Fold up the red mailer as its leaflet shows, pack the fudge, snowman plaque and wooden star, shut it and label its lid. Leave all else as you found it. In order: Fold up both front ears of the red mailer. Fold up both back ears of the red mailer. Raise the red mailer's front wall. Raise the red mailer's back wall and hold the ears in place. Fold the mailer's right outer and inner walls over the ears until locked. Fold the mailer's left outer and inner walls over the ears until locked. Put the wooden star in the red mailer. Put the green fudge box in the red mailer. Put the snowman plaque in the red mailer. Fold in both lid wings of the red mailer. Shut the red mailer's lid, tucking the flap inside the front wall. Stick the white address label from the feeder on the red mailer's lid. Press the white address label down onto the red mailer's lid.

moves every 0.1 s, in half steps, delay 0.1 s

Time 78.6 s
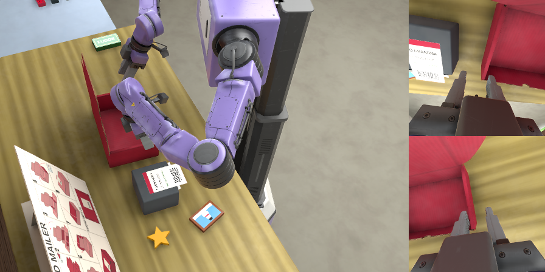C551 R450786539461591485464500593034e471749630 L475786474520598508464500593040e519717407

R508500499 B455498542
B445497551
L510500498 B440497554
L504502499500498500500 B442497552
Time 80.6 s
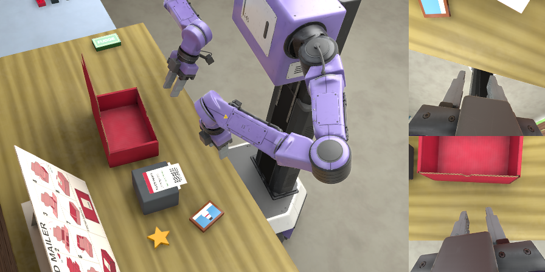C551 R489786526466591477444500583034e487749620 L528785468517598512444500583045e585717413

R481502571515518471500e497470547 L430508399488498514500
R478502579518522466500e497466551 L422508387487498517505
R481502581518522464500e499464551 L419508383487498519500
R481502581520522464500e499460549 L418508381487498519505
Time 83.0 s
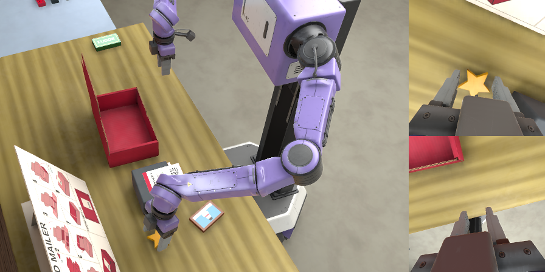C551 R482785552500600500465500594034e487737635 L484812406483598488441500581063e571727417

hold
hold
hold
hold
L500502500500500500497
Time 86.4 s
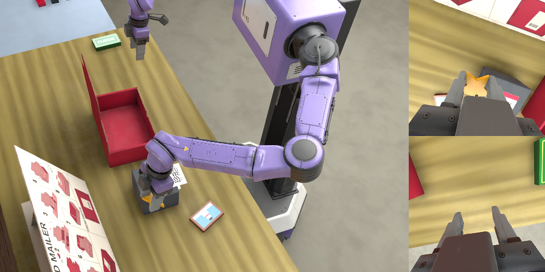C551 R453792581491600496461500592056e499725655 L478788428483598489446500584042e568721416

R402524598496494509500 L455500639500512500500e428520530
R404522597496494509504 L455502639500510500500e423518535
R402522598496496511500 L455502639500510500500e420514540
R404524597496496511505e503484506 L457502638502510500500e417516546
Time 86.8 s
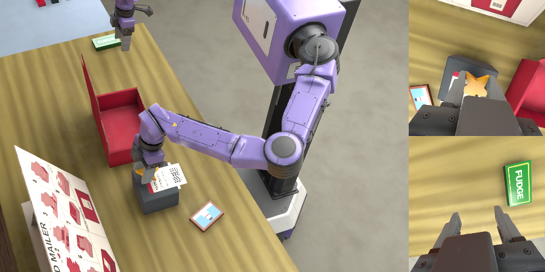C551 R438796596487599493458501591065e502721658 L471788450482598489451500587042e557724421

R402524598498496511500 L457502638502512500500e416512552
R408522593498496511500 L457502638502512500500e417512558
R433516568 L455502639500512502500e415510567
L455502639500512502500e418508572
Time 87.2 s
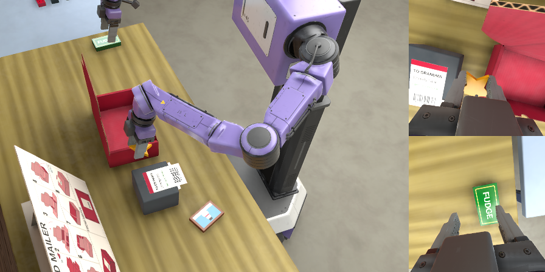C551 R423799611482598491456500590070e502721658 L464788472482598491457500590042e543726430

R487504515 L455500639500512502500e420508580
L459504638500512500500e425510587
L461516627500510500500e435512588
L466528612500508500500e447514583
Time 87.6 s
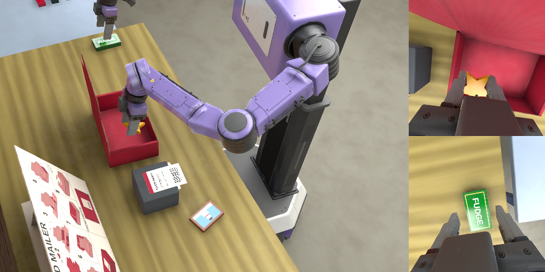C551 R422799613481598491456500590070e501721658 L457788493481598492463500593042e531728443

L476528578e466512559
hold
L496508513500502502500
hold
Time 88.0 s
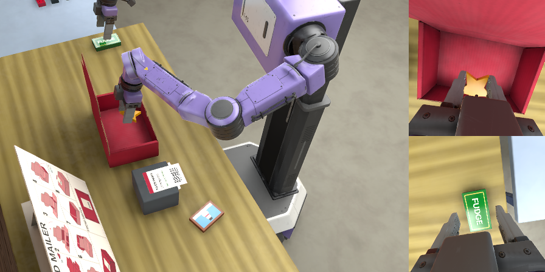C551 R422800613481598491456500590070e501721658 L454792503481598492465500594042e527730451

hold
hold
R500502500 L500538498
L500574498e507530513
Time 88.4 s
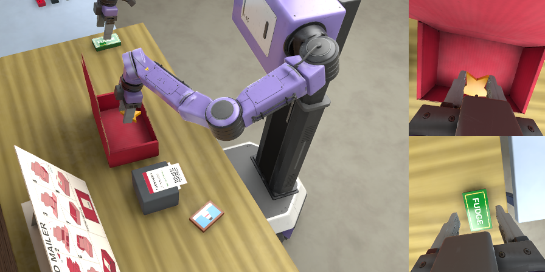C551 R422799613481598491456500590070e501721658 L454792503480598493465500594042e527730451

L500604498e510544521
L500606498e509546525
L500588498
L500564500
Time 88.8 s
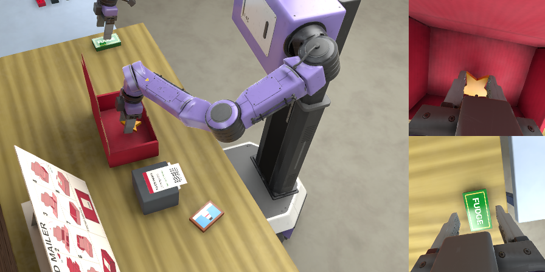C551 R422799613481598491456500590070e501721658 L454808503481598493465500594042e528736455

L500538500
L500518500500500500510
L502508500
hold
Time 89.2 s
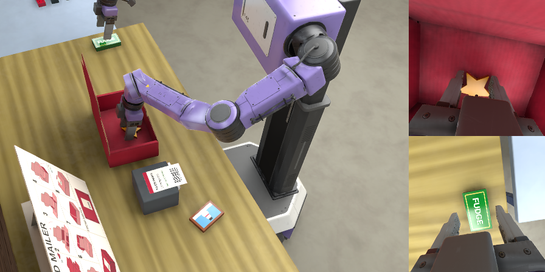C551 R422799613481598491456500590070e501721658 L454812503481598493465500594052e528738456

hold
L500502500
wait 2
R502536502 L500458500
R503568504500500500492 L500414500e497466474
R505586503 L499374496e495450464
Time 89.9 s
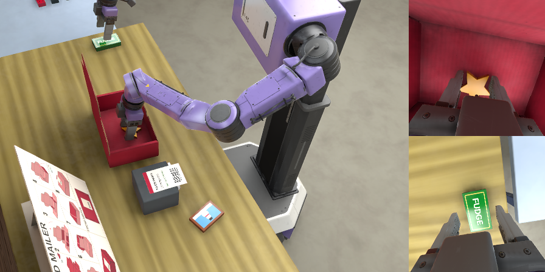C551 R422803613481598491456500590063e501722657 L454808503480598493465500594052e528736454

R502578502 L501366486500500502500e498448460
R502552500 L505388450498500509500e515452440
L510422411495500515500e540464419
L515456377492500520500e563478405
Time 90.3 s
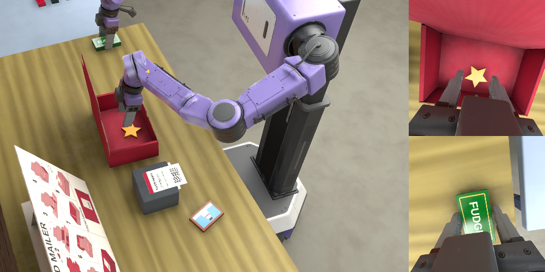C551 R422813614481598491456500590062e500726655 L454789497477597492465500594052e529729446

R502504498 L516478359490500524500e578488404
L517488352490500524500e586492408
L516494361490498524500e589494420
L511496398493498518500
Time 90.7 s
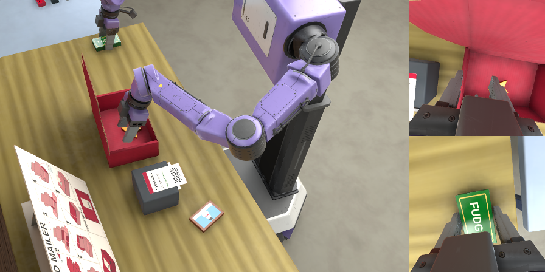C551 R422813613481598491456500590062e500727655 L457786475464593487465500594052e542727431

hold
hold
L501502496498500500500
hold
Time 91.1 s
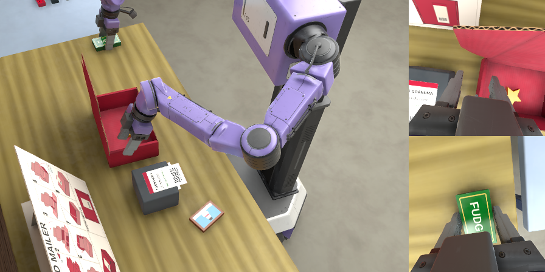C551 R422813613481598491456500590062e500727655 L457785468460591485465500594052e547727427

hold
R500500500500500500497
hold
R500500500500500500497
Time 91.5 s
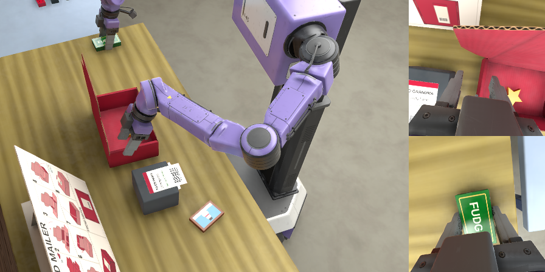C551 R422813613481598491456500590059e500727655 L458785468460591485465500594052e547727427

R500502500
R500502500500500500497
hold
hold
R500502500500500500497
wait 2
R500470500
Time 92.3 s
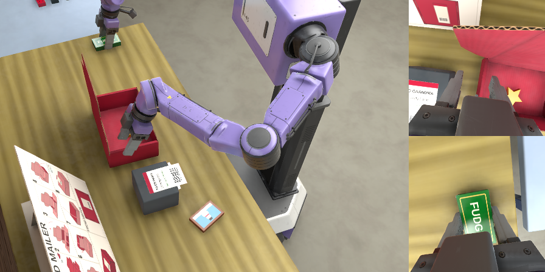C551 R422813613481598491456500590054e500727655 L458785468460591485465500594052e547727427

R502436498
R501402486 L500502500
R508394468
R514416432500502500500
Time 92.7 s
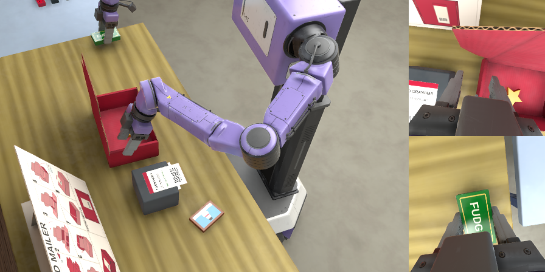C551 R422801612481598491456500590054e501721658 L457785468460591485465500594052e547727427

R520448401e483510485
R524474377500504500500e472532469
R525486365e464540458
R527490363500504500500e460542451
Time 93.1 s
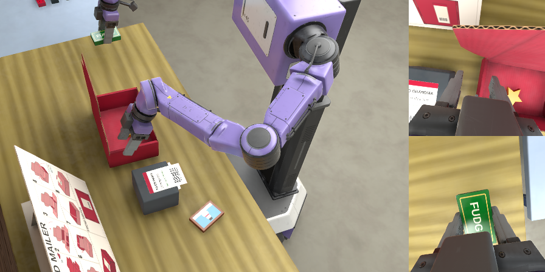C551 R425794595481598491458500591054e498724654 L457785468461591485465500594052e547727427

R529490362500504500500e457542443
R529490362e455542435
R527490363498504500500e454540427
R527490363498504500500e455536421
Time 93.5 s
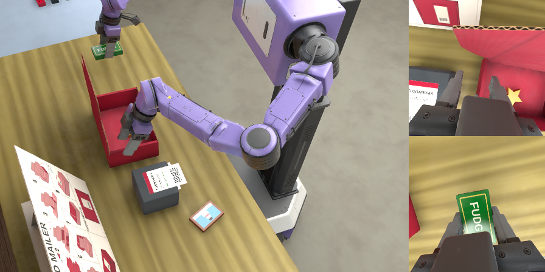C551 R430792574481598492459500591054e491730645 L457785468460591485465500594052e547727427

R527490363e455532415
R527490363500504500500e456530407
R529490362500504500500e459526400
R529490362500504500500e462522395
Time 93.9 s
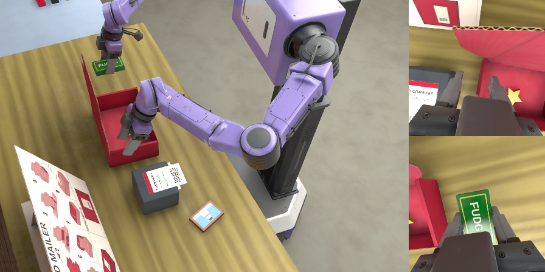C551 R433791555481598492461500592054e485734635 L457785468460591485465500594052e547727427

R527490365500504500500e465516393
R527490365e471512388
R528492367500504500500e476508384
R527504373e487510388
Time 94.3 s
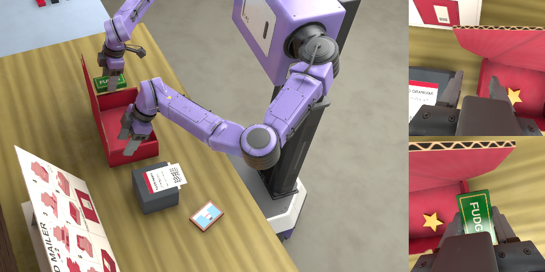C551 R438789531481598493463500593054e479738613 L457785468460591485465500594052e547727427

R524518390e496510401
R516522426498502500500
R509516460
hold
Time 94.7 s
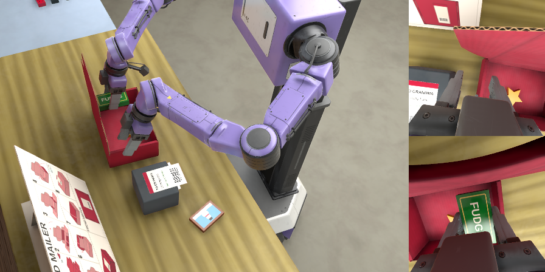C551 R441791517481598493465500594054e478739601 L457785468460591485465500594052e547727427

hold
hold
hold
R497536496500496500500
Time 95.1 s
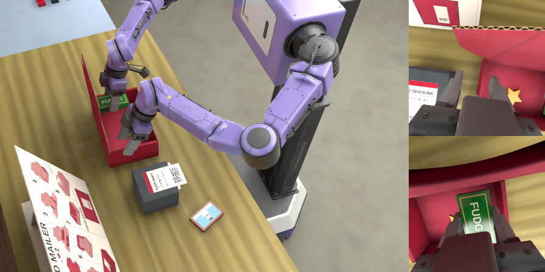C551 R441792516481598492465500594054e478739600 L457785468460591485465500594052e547727427

R493572493500492500500e514524487
R493602495e519534482
R495606497e521536482
R498588498
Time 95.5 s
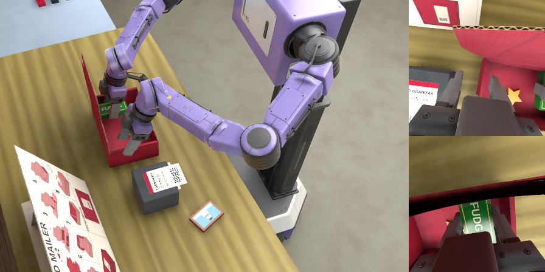C551 R440802515481598492462500593054e480742598 L457785468460591485465500594052e547727427

R502566500
R502538500
R502520502500500502510
hold
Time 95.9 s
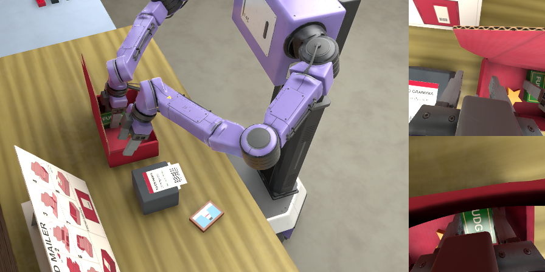C551 R440812515481598492462500592054e482746596 L457785468460591485465500594052e547727427

hold
R500502500
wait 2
R511460504 L533504469502494498505
R524418508e487480529 L568506438505486495509
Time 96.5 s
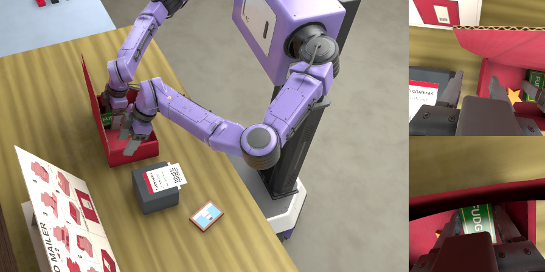C551 R440812515481598492462500592064e482746596 L458785467461591485464500593054e547727427

R533378512e479468539 L599508408506480491500
R532370518e479464541 L611506400506476491505
R505388540496502511500e483466560 L613506397506476491500
R472416566492504520500e493474583 L613508399506476489504
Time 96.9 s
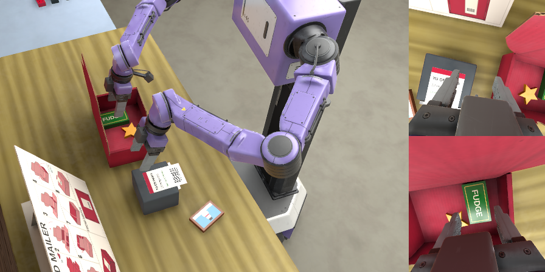C551 R444795517480598492462500592064e479742601 L472786455465592484455499589066e558724420

R438450591488506531500e508482604 L611508400506476489500
R423470600486506535500e516488609 L612508402506476489505
R437486577491504528500 L613508399506476489500
R464494546495502517500 L616512401506476489505
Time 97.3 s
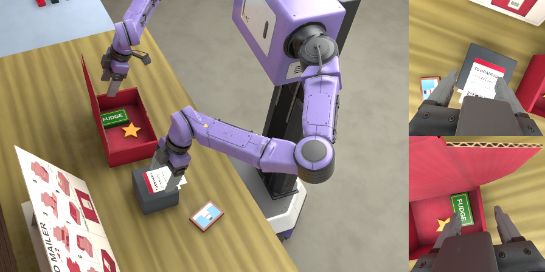C551 R435786532463592486465500594064e480738619 L491787437474595483443499582075e581718413

L617522411508476488500
R496502503 L619538431508474488505
L620560465508474488500
L611574495506476489500
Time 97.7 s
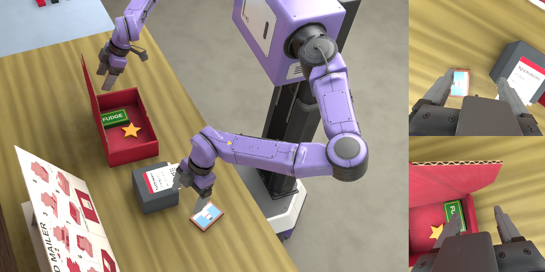C551 R433785533460591485465500594064e481738621 L510792425481597484432499573085e597713413

L580562511505482493500
L545538510
hold
hold
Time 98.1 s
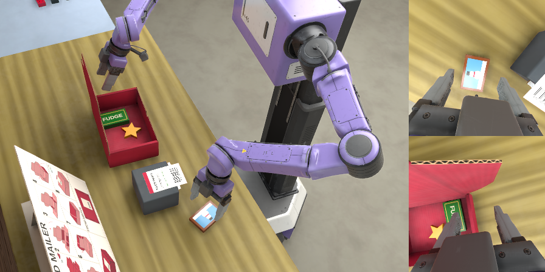C551 R433785533460591485465500594064e481738621 L520799426485598485427500568085e602712414

hold
hold
L502536502500502500500
L502568502500504500492
L504588501
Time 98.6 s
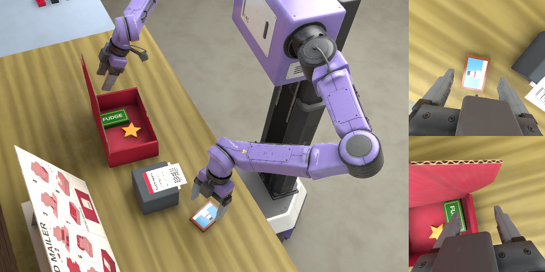C551 R433785534460591485465500594064e481738621 L520801426486598485427500568085e600713414

L502580502
L502552502
hold
hold
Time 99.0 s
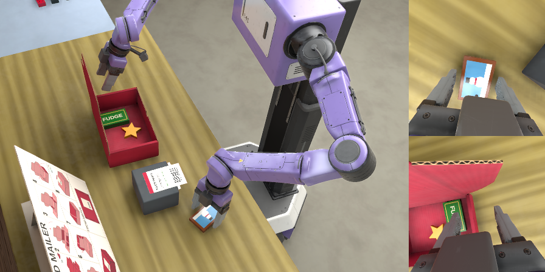C551 R433785533460591485465500594064e481738621 L520813426486598485428500569077e597716414

L500504500
hold
L500502500500500500479
L500502500
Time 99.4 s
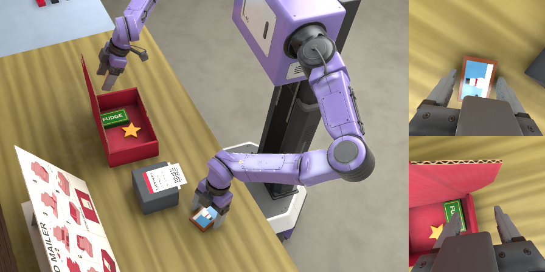C551 R433785533460591485465500594064e481738621 L520813426485598485428500569077e597716414

hold
hold
hold
hold
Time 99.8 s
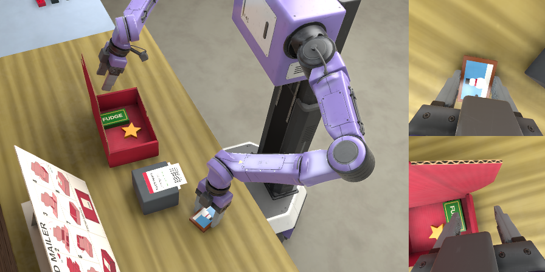C551 R433785533460591485465500594064e481738621 L520813426485598485428500569059e597716414

hold
L500502500500500500495
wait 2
L500468500
L500434500
L498394500
L498376502
L487374515500502498500
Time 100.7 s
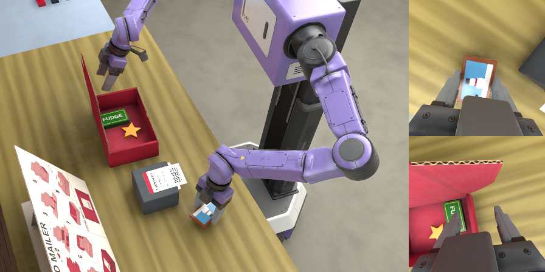C551 R433785533460591485465500594064e481738621 L520803426485598485428500569059e602712414

L469384528500506498500
L441420552500512498500
L416456571500516500500e419528489
L400486586500520500500e389546493
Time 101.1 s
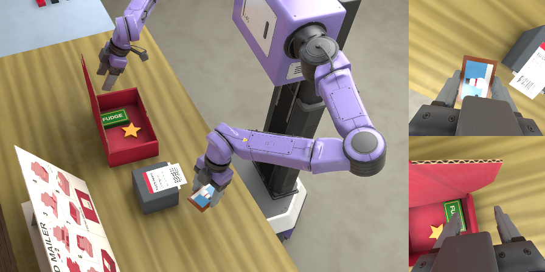C551 R433785533460591485465500594064e481738621 L515786431485598485430500572059e598711413

L393502591500520500500
L392508594500520500500
L392508594500520502500
L392508596500520502500
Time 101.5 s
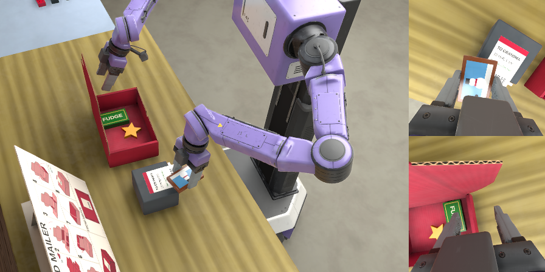C551 R433785533460591485465500594064e481738621 L500785443485598487437501578059e583717413

L392508596500520502500e373534538
L392508596500520502500e377534548
L392508594500520502500e381532557
L392508594500520502500e386526564
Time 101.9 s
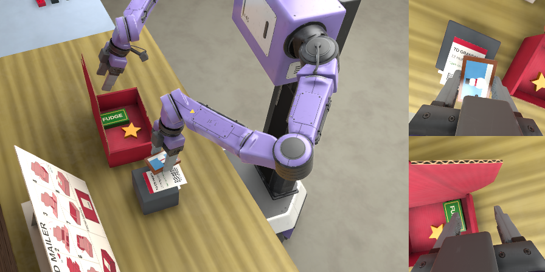C551 R433785533460591485465500594064e481738621 L481786460483598489447500585059e558724421

L392508594500520502500e389518572
L392508594500520502500e393514579
L393510593500520502500e400512586
L400522586500520502500e413516588
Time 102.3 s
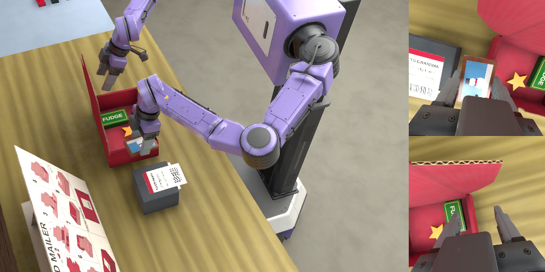C551 R433785533460591485465500594064e481738621 L464787474482598491456500590059e541727433

L414532575500516502500e428518585
L442532550500512502500
L468522526
hold
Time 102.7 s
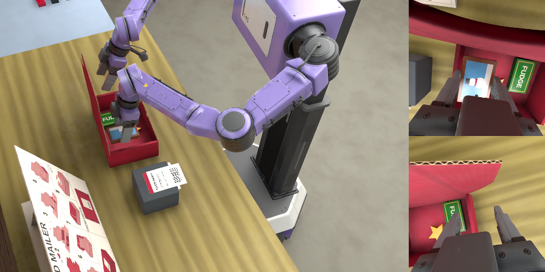C551 R433785534460591485465500594064e481738621 L452791486481598493464500593059e531729444

hold
hold
hold
L500538498500498500500
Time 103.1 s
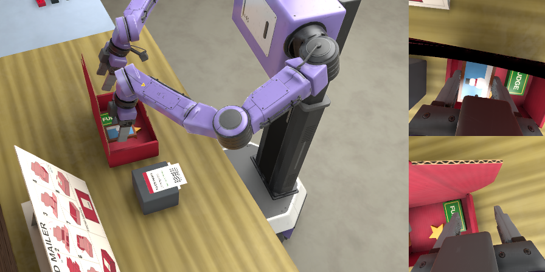C551 R433785533460591485465500594064e481738621 L451792486480598493465500594059e531729444

L502572498500496500500e503528514
L502602498e506542521
L502604500e503544526
L500586500e502536524
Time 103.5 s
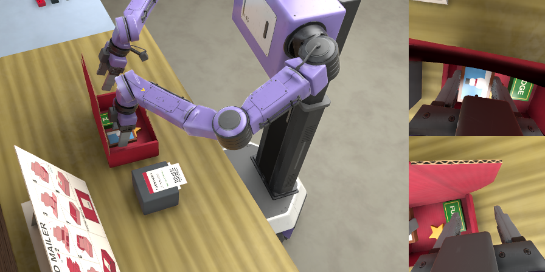C551 R433785533460591485465500594064e481738621 L451802486481598493463500593059e532735447

L500564500
L500538500
L502520500498500500510
hold
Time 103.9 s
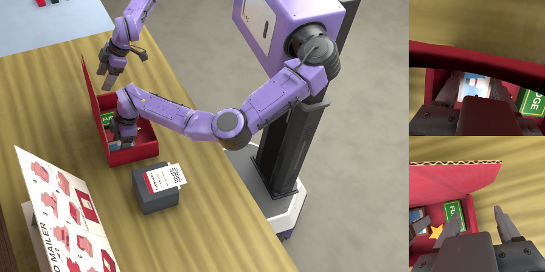C551 R433785533460591485465500594064e481738621 L451811486481598493463500593059e532737449

hold
L500502500500500500500
hold
hold
R489502506498484500500 L511460504
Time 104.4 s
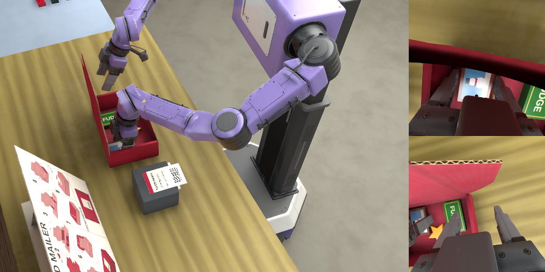C551 R433785533460591485465500594064e481738621 L451812486481598492463500593069e532738449

R476502513498468500500 L522416510e507470464
R465502521496454501500 L533378512e511452449
R465500521496450501500 L538370509500502500500e515450448
R465496521496448501500 L539392493500512502500e524456445
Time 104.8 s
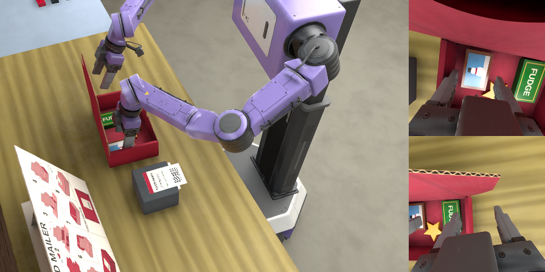C551 R429786536464590477447501585064e482736626 L455798488480598492464500593069e533732443

R467490518496448501500 L540422474503524504500e539470440
R470486516496448501500 L538458454503536506500e557486434
R474480511496448501500 L538482442505544507497e569496434
R479474508496448501500 L539496436505548507500e578500436
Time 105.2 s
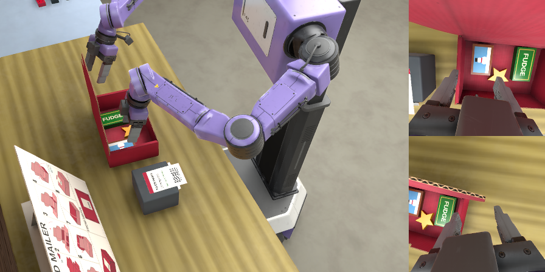C551 R424784538471590467428502570064e482735629 L460788484477597496475498597067e538729436

R481468510496448501497 L538502432506548509500e582500440
R483464507496448501500 L538502432506548509500e583498446
R485462509496446501500 L538502432506548509500e581498452
R485462507496446501500 L534498434504548509500
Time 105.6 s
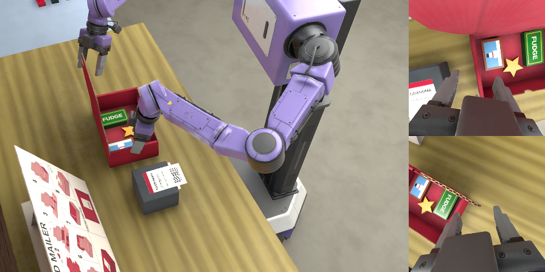C551 R421778540483589457410503543061e482732630 L467787472472596507505494600066e553729424

R487462507498446500500 L530496435504548509500
R485462507498448502500 L519490441504548509500
R485462509496448503500 L512486445506550509497
R487462508496448501500 L499478453506550509500
